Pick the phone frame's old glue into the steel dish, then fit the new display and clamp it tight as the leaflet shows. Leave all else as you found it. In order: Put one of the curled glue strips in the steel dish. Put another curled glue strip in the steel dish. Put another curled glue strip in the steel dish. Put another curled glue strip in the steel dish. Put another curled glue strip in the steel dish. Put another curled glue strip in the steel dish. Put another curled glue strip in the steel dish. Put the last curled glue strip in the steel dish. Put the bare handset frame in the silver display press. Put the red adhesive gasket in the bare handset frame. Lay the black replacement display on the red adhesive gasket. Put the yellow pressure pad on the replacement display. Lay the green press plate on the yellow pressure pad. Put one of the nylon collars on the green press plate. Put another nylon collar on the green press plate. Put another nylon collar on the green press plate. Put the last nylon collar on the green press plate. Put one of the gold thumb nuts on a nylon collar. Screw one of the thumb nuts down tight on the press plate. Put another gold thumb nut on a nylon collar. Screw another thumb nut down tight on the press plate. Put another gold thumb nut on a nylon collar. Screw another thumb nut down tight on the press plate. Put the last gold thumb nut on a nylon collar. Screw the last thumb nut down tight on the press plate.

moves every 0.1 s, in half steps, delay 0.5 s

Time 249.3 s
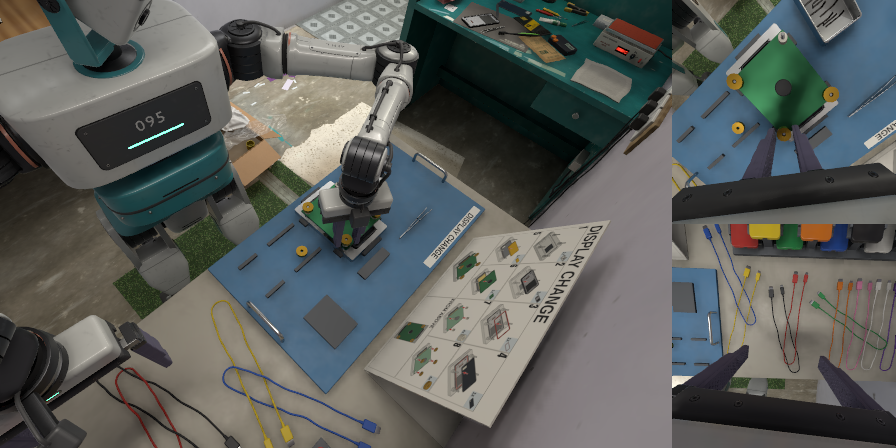C558 R441639262500600500425500434128e369593263 L523672343500600500593500536031e541613416

L500500500500382500500
Re501500501 L500502500500382500500e500496500
L500500500500382500500
L500498500500382500500
L499500501500382500500
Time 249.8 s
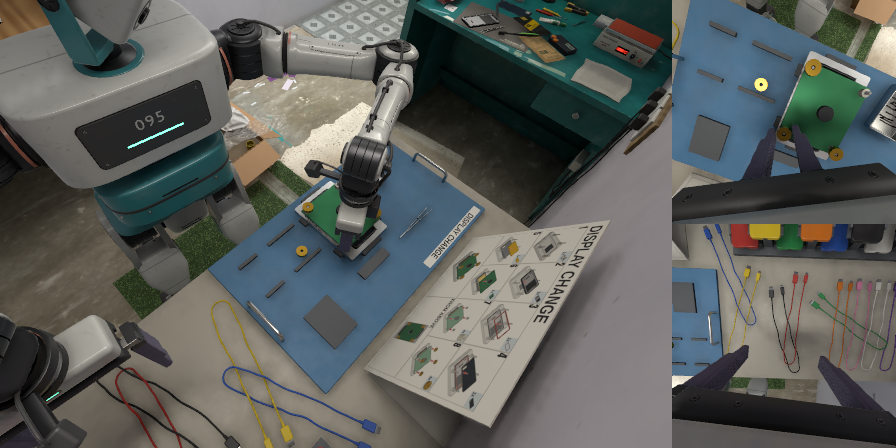C558 R441638262500600500425500434128e369593263 L523672343500600500508500600031e541612416

L500502500500382500500e500498500
L500500500499382501500
L500498500499382501500
L500500500501382501500e500496500
L499500499501382501500
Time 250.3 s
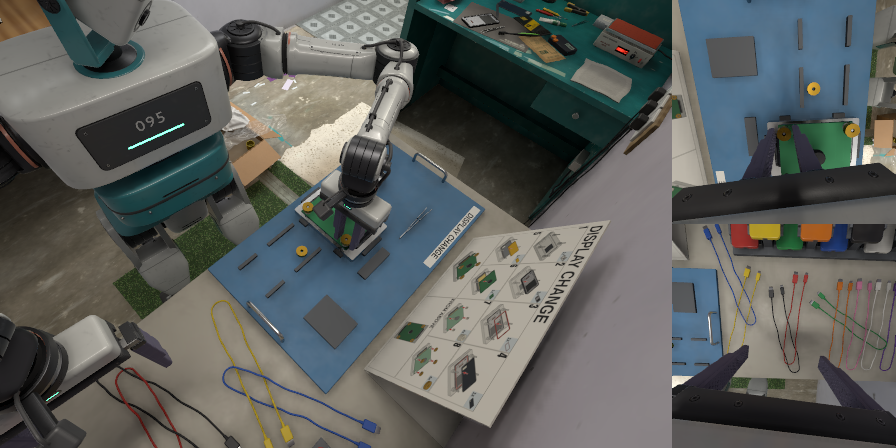C558 R441638262500600500425500434128e369593263 L523672344500600500414500550031e541612416

L499500499500382500500
L500502500500382500500e500496503
L500500500500382500500
L500500500500382500500
L500500500499382501500
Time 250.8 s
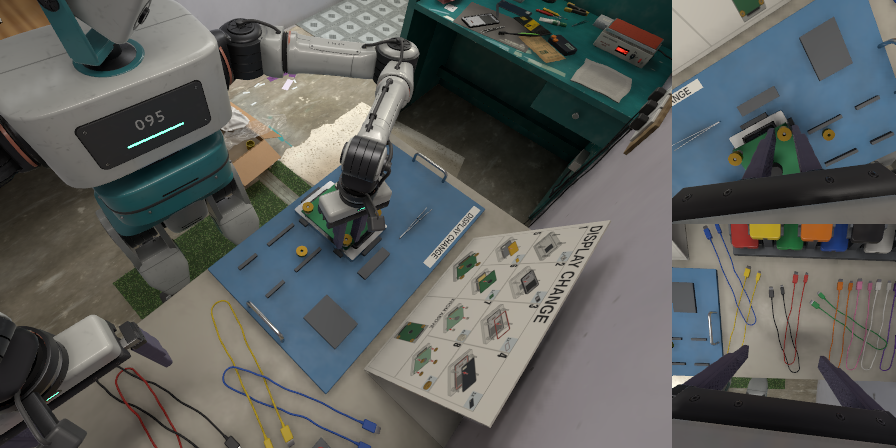C558 R441638262500600500425500434128e369593263 L523672343500600500417500444031e541612416

Re501500501 L501500501499380501500e500494503
L501500501500380500500
L500498500500390500484
L499500499500432500500
L500502500500476500500
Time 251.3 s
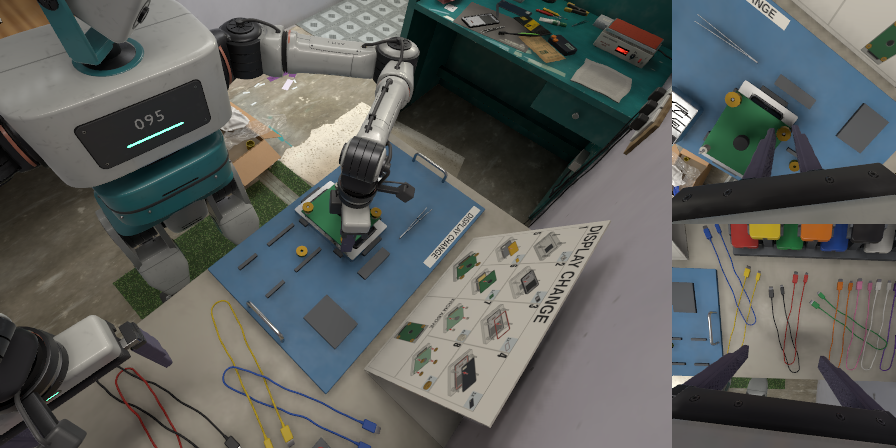C558 R441639262500600500425500434128e369593263 L522672343500600500514500401031e541611416

L500500500
hold
hold
hold
hold
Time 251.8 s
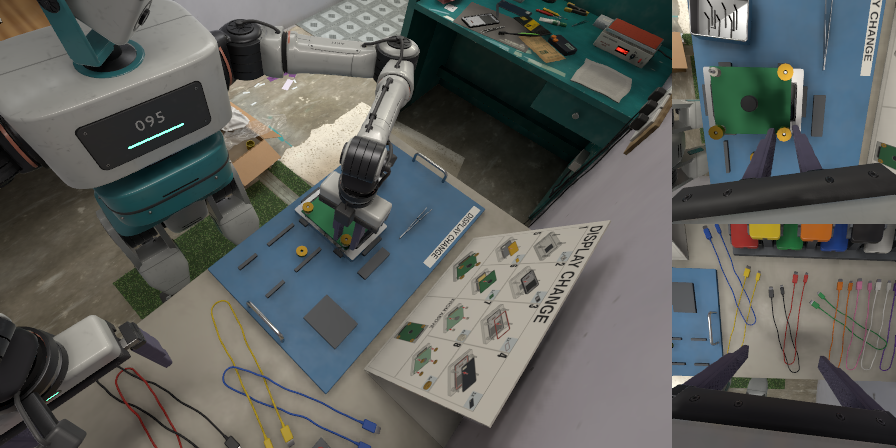C558 R441638262500600500425500434128e369593263 L523672343500600500585500448030e541611416

L500500500500550500500
L500500500500600500500e500500500
L500500500500616500500
L500500500500618500500
Re499500501 L500500500500618500500e500498500
L500500500500618500500
L500500500500618500500
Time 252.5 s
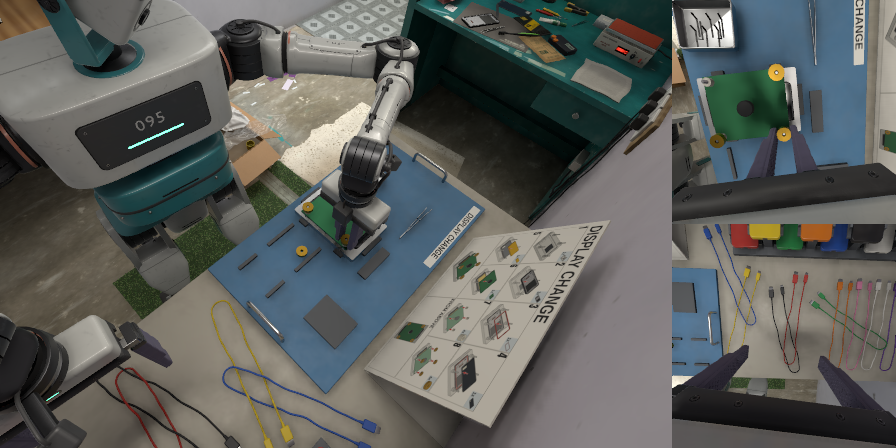C558 R441638262500600500425500434128e369593263 L523672343500600500569500427024e541611416

L500500500500618500500
L500500500499618499500e500498503
Re504504499 L500500500499618499500
L500500500500618500500
L500500500501618499500
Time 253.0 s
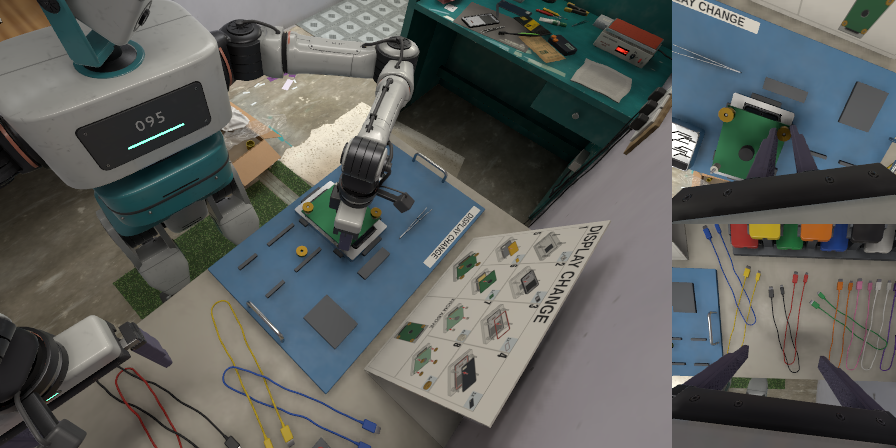C558 R441639262500600500425500434128e369592264 L523672343500600500465500406024e541611416

L500500500501620499500e500500497
L500500500500620500500
L500500500500618500500
L500500500500618500500e500500500
L500500500499618499500
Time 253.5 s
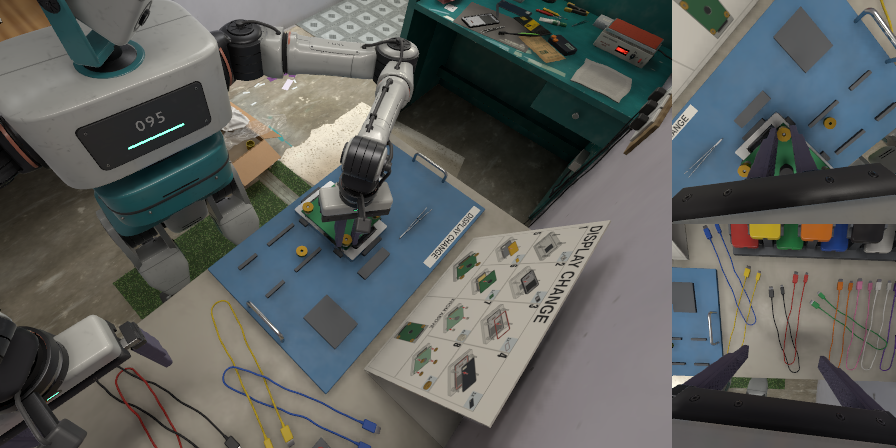C558 R441639262500600500425500434128e369593263 L523672343500600500400500491023e541612416

L500500500499618499500
L500500500500618500500
L500500500500618500500e501498501
L500500500500618500500
L500500500500618500500
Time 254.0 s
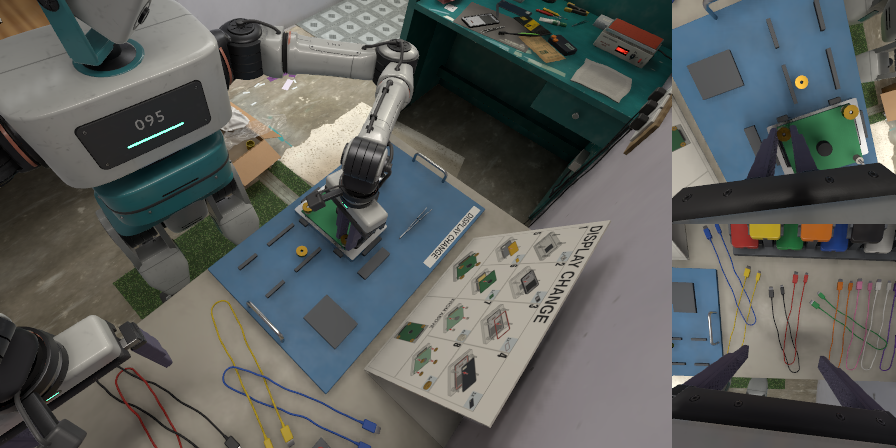C558 R441638262500600500425500434128e369593263 L523672343500600500449500586023e541612416

L500500500500618500500
L500500500500618500500e501498501
L500500500500620500500
L500500500500610500510
L500500500500568500508
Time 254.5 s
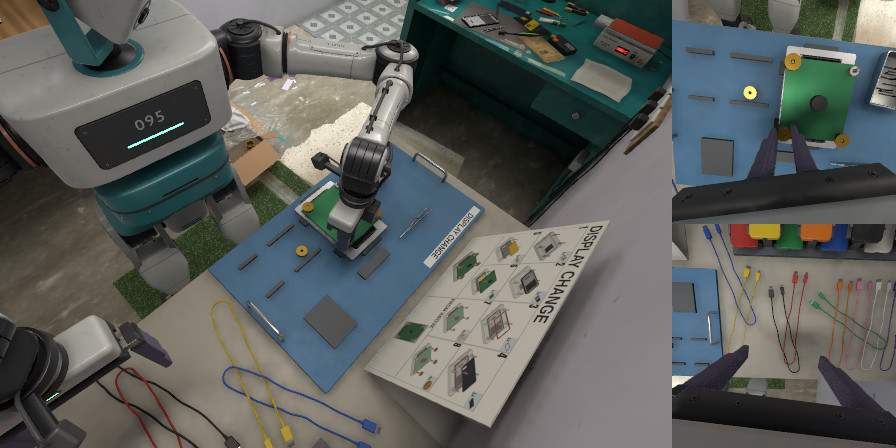C558 R441639262500600500425500434128e369593263 L523672343500600500555500583023e541613416

L500500500500526500500
hold
hold
hold
hold
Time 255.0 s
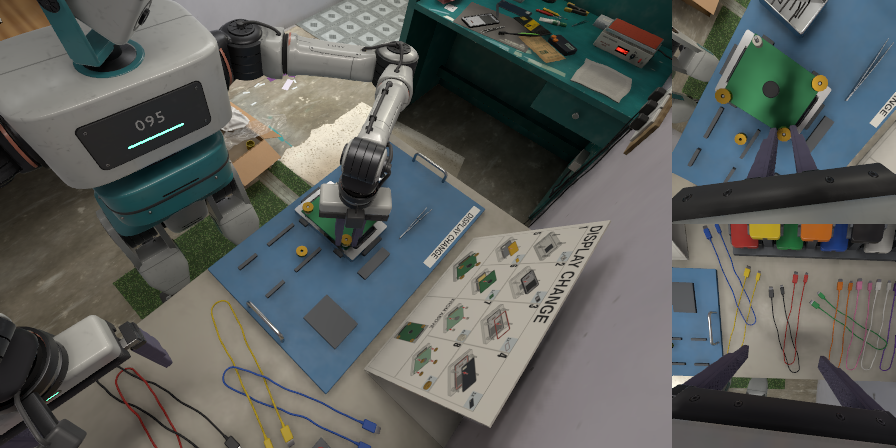C558 R441638262500600500425500434128e369593263 L523672343500600500600500494023e541613415

hold
L500500500500452500500e501494504
L500500500500404500500
L500500500500388500500
L500500500500388500500
L500500500500388500500e501496501
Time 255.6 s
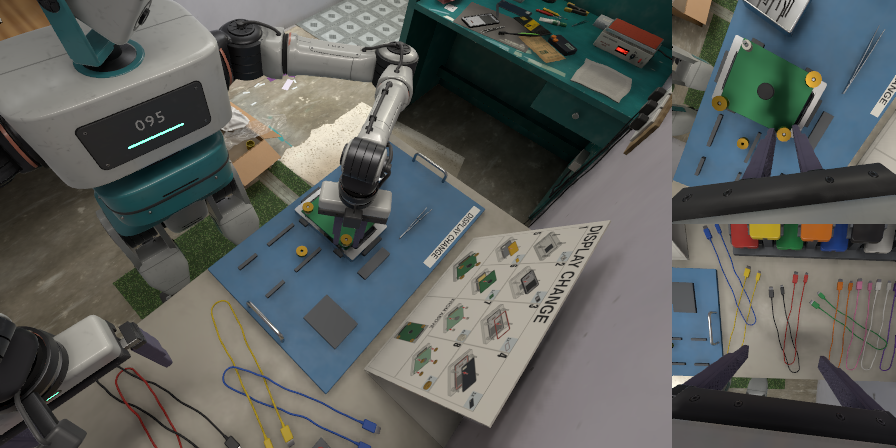C558 R441638262500600500425500434128e369593263 L523672343500600500599500488031e541613415

L500500500500388500500
L500500500500388500500
L500500500500388500500e501496501
L500500500500386500500
L500498500500386500500
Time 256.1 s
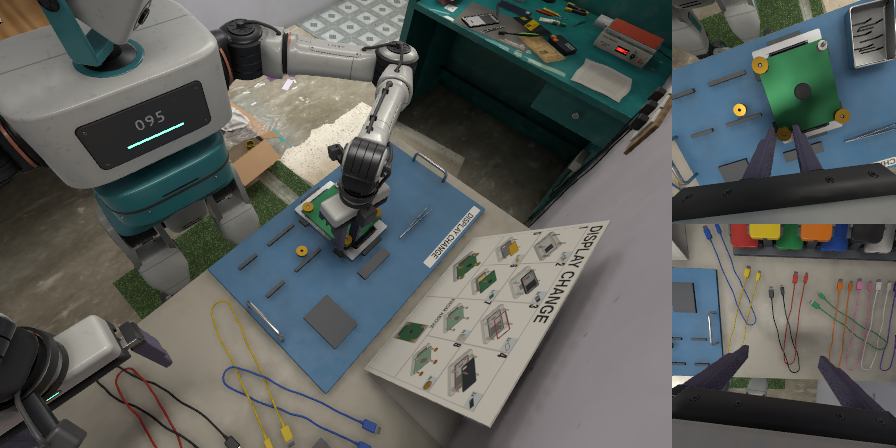C558 R441639262500600500425500434128e369593263 L523672343500600500572500570031e541613416

L500500500500388500500
Re501500501 L500500500500388500500e500494500
L499500501500388500500
L500498500500388500500
L500500500501388501500
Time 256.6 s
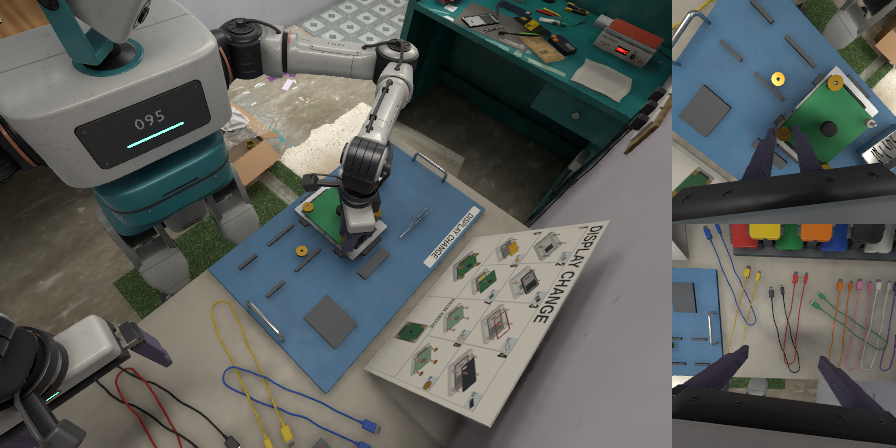C558 R441638262500600500425500434128e369592263 L523672343500600500473500596031e541612416

L500502500501388501500e500496500
L500500500500388500500
L500500500500386500500
L500500500500386500500
L500500500500388500500e500496503
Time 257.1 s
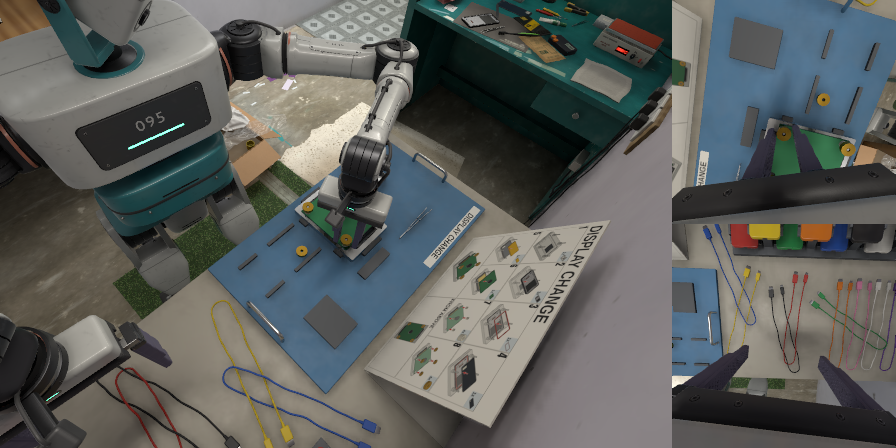C558 R441638262500600500425500434128e369593264 L523672344500600500403500523031e541612416

L500500500499388501500
L500500500500388500500
L500500500500388500500e500498500
L499500499500388500500
L500500500500386500500
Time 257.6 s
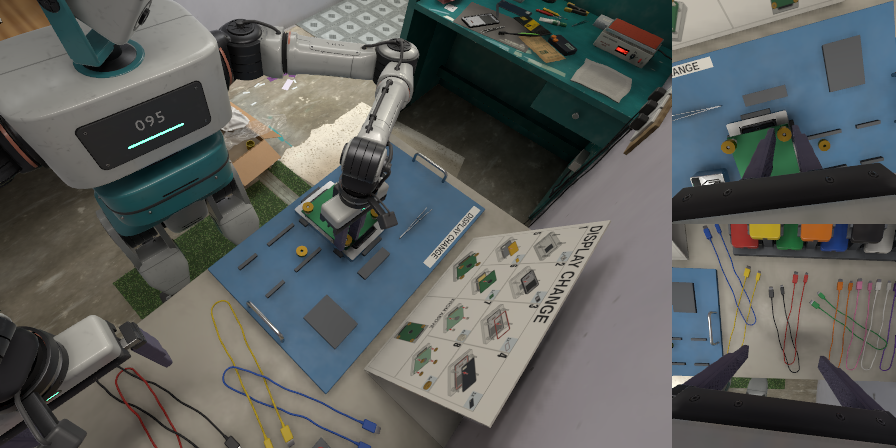C558 R441639262500600500425500434128e369592263 L523672343500600500434501425031e541612416

L500500500500394500484e500494503
L500500500500434500500
hold
hold
L500500500500500500500
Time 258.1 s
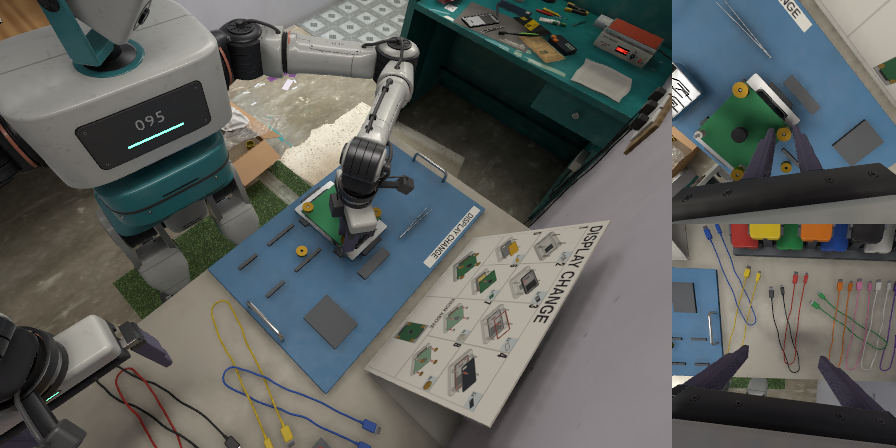C558 R441638262500600500425500434128e369592263 L523672343500600500534500406031e541611416

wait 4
L500500500500548500500
L500500500500594500500
L500500500500610500500
L500500500500612500500e500496503
L500500500500612500500
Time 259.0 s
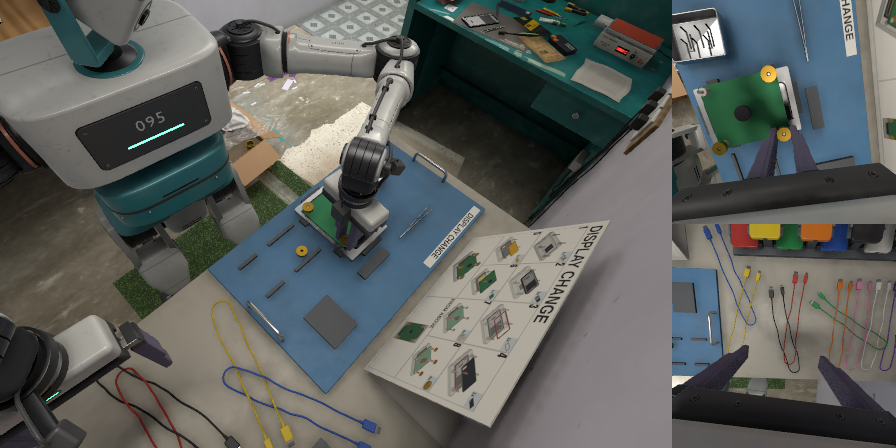C558 R441638262500600500425500434128e369593264 L523672343500600500568500427023e541610416

L500500500500612500500
L500500500500612500500
L500500500500612500500
L500500500500612500500e500500500
L500500500500612500500
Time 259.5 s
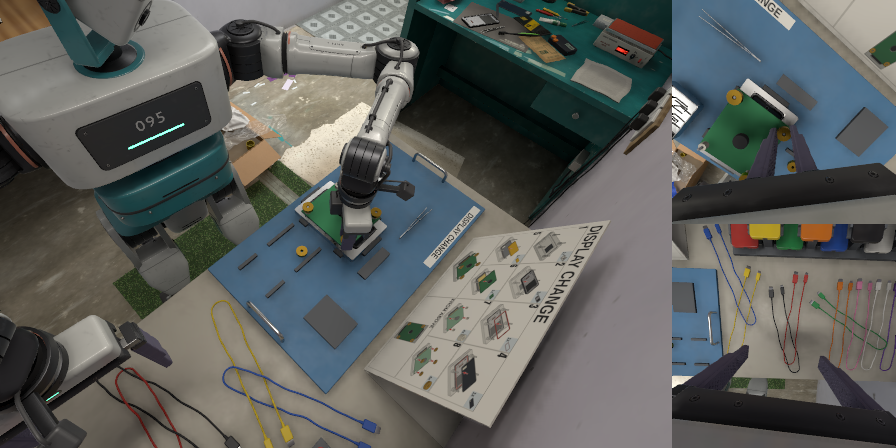C558 R441639262500600500425500434128e369593264 L523672343500600500497500400023e541611416

L500500500500612500500
L500500500500612500500e499496499
L500500500500612500500
L500500500500612500500
L500500500500612500500
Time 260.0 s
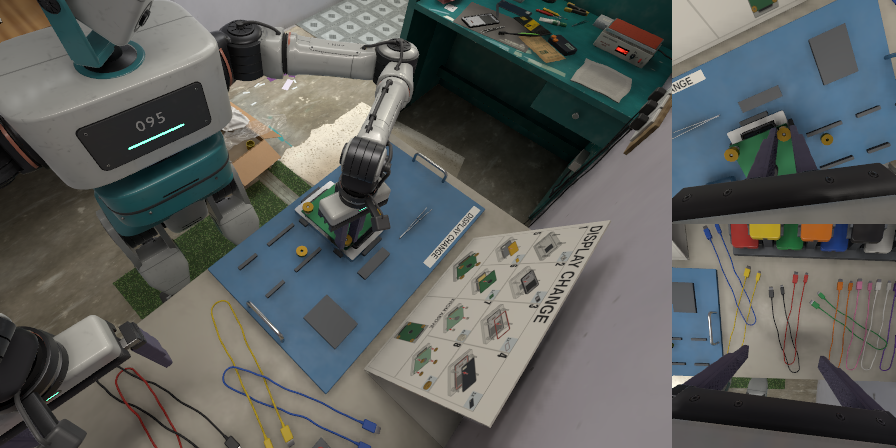C558 R441638262500600500425500434128e369592264 L523672343500600500411500454023e541612416

L500500500500612500500
L500500500500612500500e499500499
L500500500500612500500
L500500500500612500500
L500500500500612500500e501500501
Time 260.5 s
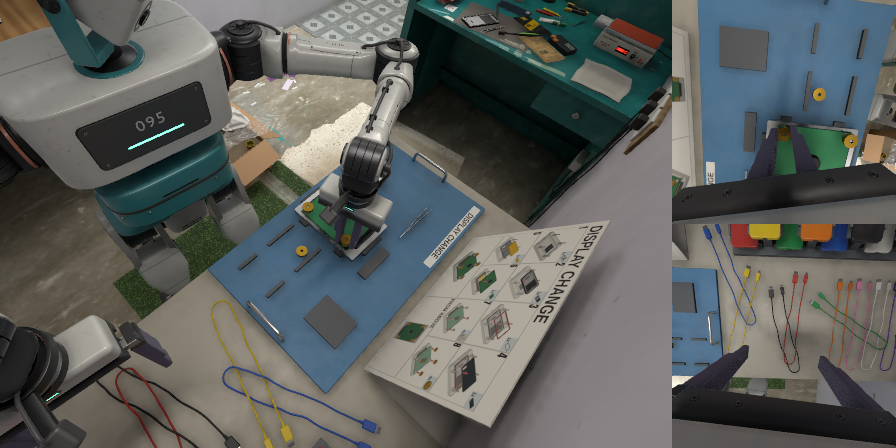C558 R441639262500600500425500434128e369593264 L523672343500600500417500555023e541612416

L500500500500612500500
L500500500500612500500
L500500500500612500500e501500501
L500500500500614500500
L499500501500616500500
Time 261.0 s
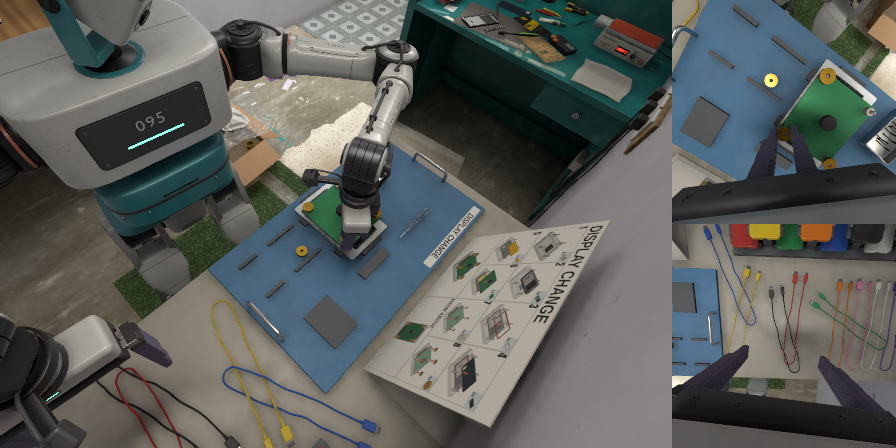C558 R441638262500600500425500434128e369593264 L523672343500600500508500600023e541613416

L500500500500608500505e501500501
L500500500500568500500
L500500500500524500500
hold
hold
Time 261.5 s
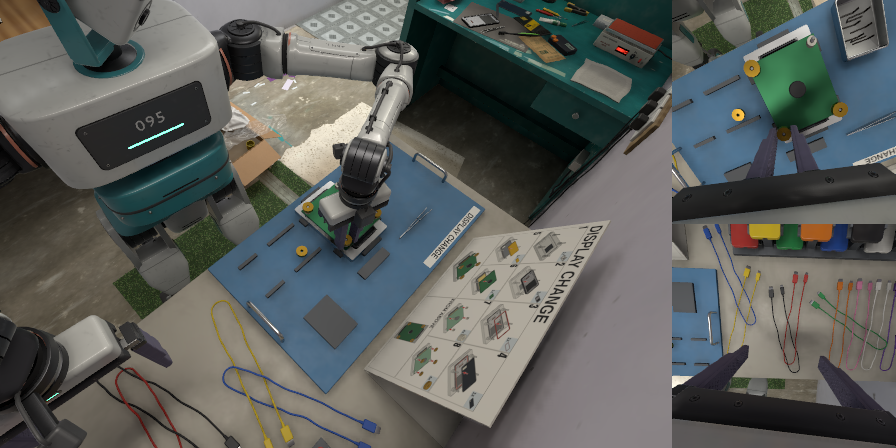C558 R441639262500600500425500434128e369593263 L523672343500600500590500543026e541613415

hold
hold
hold
L500484500500500500507
L500470500500498500500
